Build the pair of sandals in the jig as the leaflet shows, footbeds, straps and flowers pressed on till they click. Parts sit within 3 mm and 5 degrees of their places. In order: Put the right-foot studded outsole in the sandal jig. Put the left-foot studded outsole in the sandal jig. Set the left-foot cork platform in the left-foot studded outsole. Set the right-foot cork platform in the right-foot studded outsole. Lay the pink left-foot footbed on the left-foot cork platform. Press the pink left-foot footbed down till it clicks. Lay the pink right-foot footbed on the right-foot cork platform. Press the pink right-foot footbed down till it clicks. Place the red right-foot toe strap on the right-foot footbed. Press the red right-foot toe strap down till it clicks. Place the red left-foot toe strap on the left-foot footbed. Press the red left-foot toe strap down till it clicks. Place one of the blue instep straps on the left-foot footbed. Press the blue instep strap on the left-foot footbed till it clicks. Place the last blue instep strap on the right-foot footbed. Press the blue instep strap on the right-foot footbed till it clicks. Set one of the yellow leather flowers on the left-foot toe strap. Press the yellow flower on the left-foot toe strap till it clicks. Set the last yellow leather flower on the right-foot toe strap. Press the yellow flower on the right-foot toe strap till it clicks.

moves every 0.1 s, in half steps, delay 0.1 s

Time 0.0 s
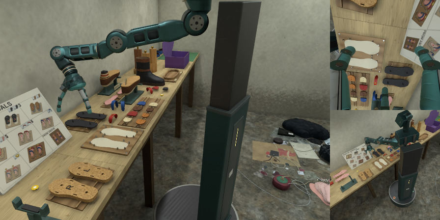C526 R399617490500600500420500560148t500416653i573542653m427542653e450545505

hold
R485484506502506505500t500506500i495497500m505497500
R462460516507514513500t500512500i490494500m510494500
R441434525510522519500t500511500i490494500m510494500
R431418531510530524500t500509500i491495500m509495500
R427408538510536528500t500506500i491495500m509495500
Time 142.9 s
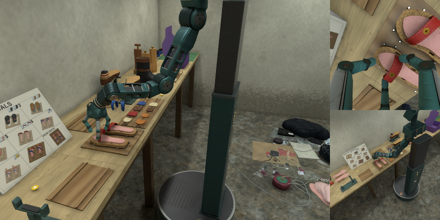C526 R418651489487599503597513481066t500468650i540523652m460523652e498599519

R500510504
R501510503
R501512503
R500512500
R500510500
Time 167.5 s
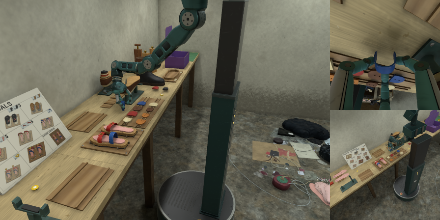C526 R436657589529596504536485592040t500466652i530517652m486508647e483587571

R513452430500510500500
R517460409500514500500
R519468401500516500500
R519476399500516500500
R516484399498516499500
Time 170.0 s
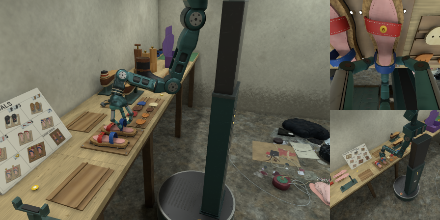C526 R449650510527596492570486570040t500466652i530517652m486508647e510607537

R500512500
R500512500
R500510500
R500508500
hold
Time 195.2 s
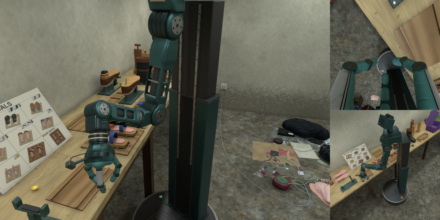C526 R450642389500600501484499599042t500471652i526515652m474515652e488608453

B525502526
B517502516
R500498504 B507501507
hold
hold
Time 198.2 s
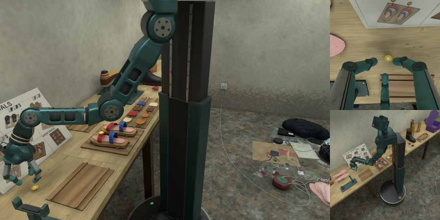C526 R375653409501600501574499567042t500471652i526515652m474515652e450596442

hold
hold
R502502505500506500500
R504504509500510500500
R506510510500512500500
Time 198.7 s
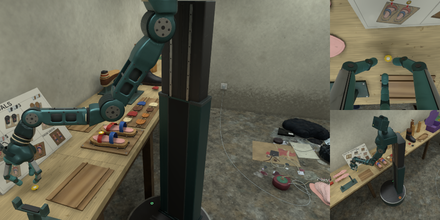C526 R375653410500600500575500566042t500471652i526515652m474515652e451597443

R506518510500514500500
R503534506
R502546501
R500540500
R498528499
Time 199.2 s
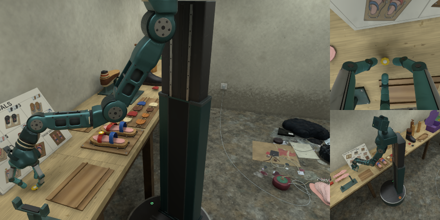C526 R376660412500600500581500559042t500471652i526515652m474515652e452598443

R500518500
R500512500
hold
hold
hold
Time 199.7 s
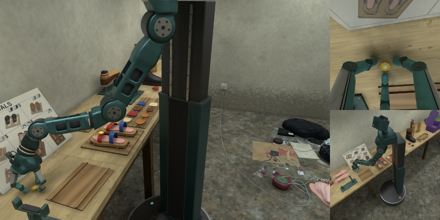C526 R376665412500600500581500559042t500471652i526515652m474515652e452597443

Rt500506500i496498500m504498500
Rt500511500i491495500m509495500
Rt500512500i491495500m510494500
Rt500505500i490494500m510494500
Rt500505500i496498500m504498500
Rt500503499i498499499m502499499
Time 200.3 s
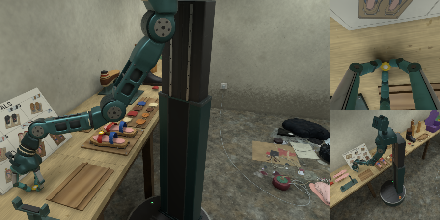C526 R376665412500600500581500559022t500482653i518510653m483510653e452597443

R501502498500502500500t500506497i495497496m506497496
Rt500509495i490494494m510494494
R502500501i489494494m511494494
Ri490494495
hold
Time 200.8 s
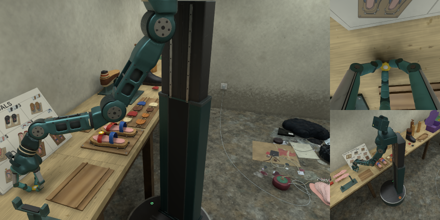C526 R376665412500600500581500559020t500483652i517510652m484509652e452597443

hold
R502478505
R508454515
R526446548500506500500
R546448584500512500500
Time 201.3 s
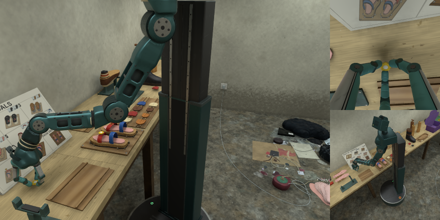C526 R377659414500600500581500558020t500483652i517510652m484509652e454599444

R556456603500518500500
R559464609501522498500
R559472614501524498500
R559476614501522498500
R561478615501520498500
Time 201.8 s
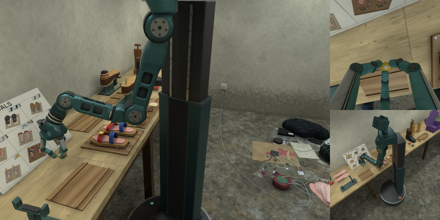C526 R393648443499600499591501542020t500483652i517510652m484509652e471607455

R561482615501520498500
R561484615501522498500
R561486615501522498500
R562490616501520498500
R562494616503520499500
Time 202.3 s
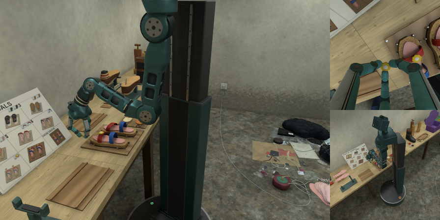C526 R409643475499600499597501523020t500483652i517510652m484509652e485610461

R561496617503520499500
R560500616501520498500
R557506613501518498500
R555514605501516498500
R541520579501512498500
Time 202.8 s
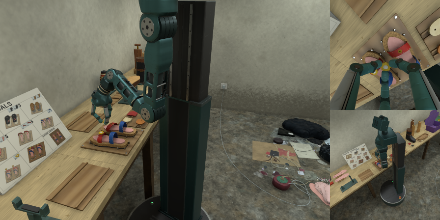C526 R426643506499600499600501505020t500483652i517510652m484509652e488610464

R526522548501508498500
R511516522
hold
R500500500
hold
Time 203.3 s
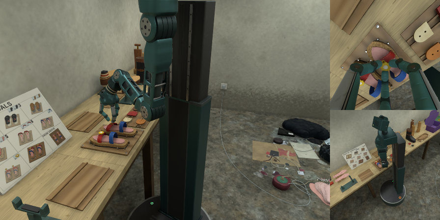C526 R430647515500600499600500500020t500483652i517510652m484509652e488610467

hold
R496504498
R495508497
R493510496503500499500
R493508496
R497510496
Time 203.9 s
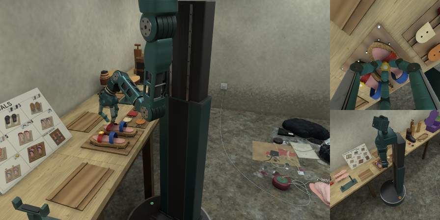C526 R429649514500600501600500500020t500483652i517510652m484509652e488610467

R501510498
R500508500
hold
hold
hold
Rt500504499i495497498m505497498
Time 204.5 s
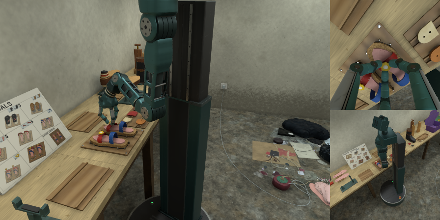C526 R429650514500600501600500500020t500483652i517510652m484509652e489610466

Rt500501500i499500500m501500500
R500500500t500499500i501500500m499500500
Rt500499500i501501500m499501500
Rt500498499i502501499m498501499
hold
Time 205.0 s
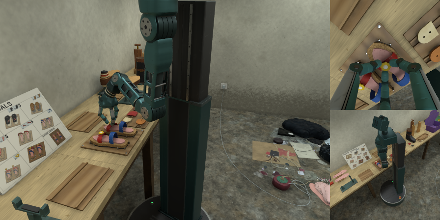C526 R429650514500600501600500500024t500481653i519511652m482510652e489610466

Rt500498500
Rt500497500i500500501m499500500
R500494500i500500501m499500501
R500486500
R500482500
R500482500
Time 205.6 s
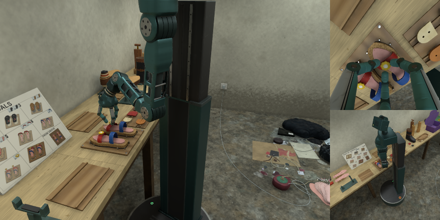C526 R429649514500600501600500500029t500478652i520511652m480511652e488610466

R500488500t500499501
hold
hold
Rt500503500i498499500m502499500
Rt500506500i496498500m504497500
Ri496498500
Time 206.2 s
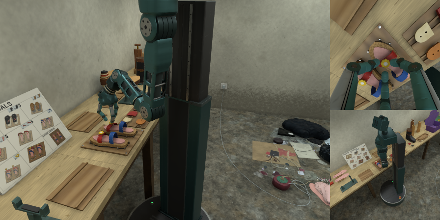C526 R429647514500600501600500500028t500477653i519511652m480511652e488610467

Rt500506500i496498500m505497500
Rt500506500i496498500m505497500
R500498500t500506500i496498500m505497500
Rt500505500i496498500m505497500
Ri496497500
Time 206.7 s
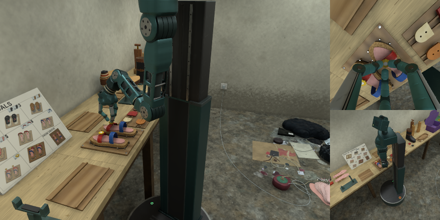C526 R429646514500600501600500500012t500487653i514508652m487507653e488610467

Rt500503498i497498498m504498498
Rt500500499i497498500m501499500
Rt500499500
Rt500499501
R502502501
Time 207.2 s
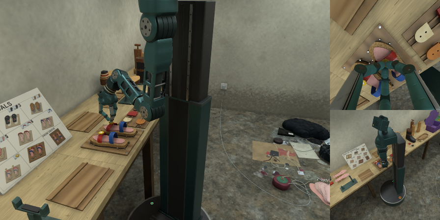C526 R429646514500600501600500500004t500490652i509505652m491505652e488610467

hold
R503502499
R501504498
R500506500
R500510500
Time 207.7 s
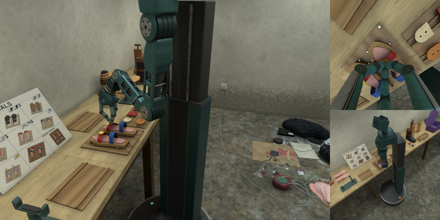C526 R429647514500600501600500500004t500490652i509505653m491505653e488610467

R501512498
R503518499
R503524499i501500500
R504530497
R504534497
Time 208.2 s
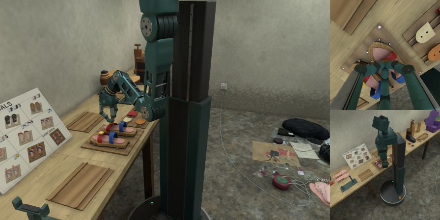C526 R429648514499600501600501500004t500490652i509505652m491505652e489610466

hold
hold
R501516498t500502499i497498499m503498499
R501496498t500506497i492495496m508495496
R501464498t500510495i487493492m513493492
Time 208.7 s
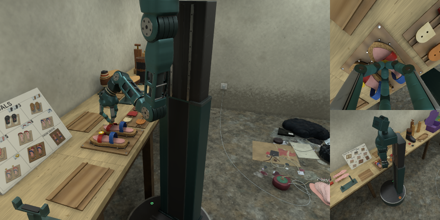C526 R430648514499600501600501500003t500490652i508505652m491505652e489610466

R500426500t500508496i490494493m510494493
R503410499t500494500i502501499m498501499
R502408501t500471504i526515504m474515504
R500418500t500459503i542524502m458524502
R497430501498500499500t500460500i539523501m461522501
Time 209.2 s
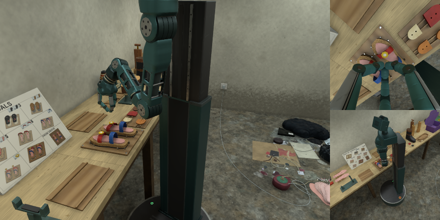C526 R430630514500600501600500500012t500483652i512507651m488507651e484609472

R499450502t500475498
R500470500
R501486498
hold
hold
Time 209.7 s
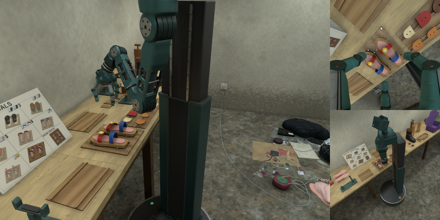C526 R430618514500600500600500500099t500442653i550529652m450529652e478607478

hold
hold
hold
hold
hold
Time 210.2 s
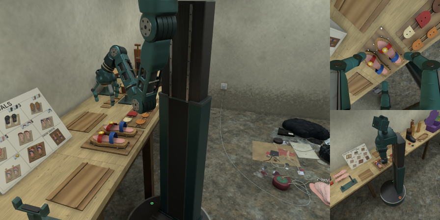C526 R430618514500600500600500500099t500442652i550529652m450529652e478607478

hold
hold
hold
hold
hold
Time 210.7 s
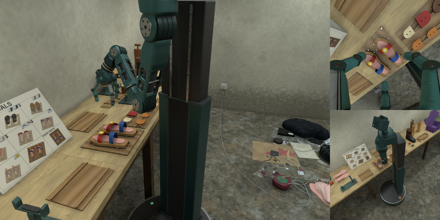C526 R430618514500600500600500500099t500442652i550529652m450529652e478607478

done
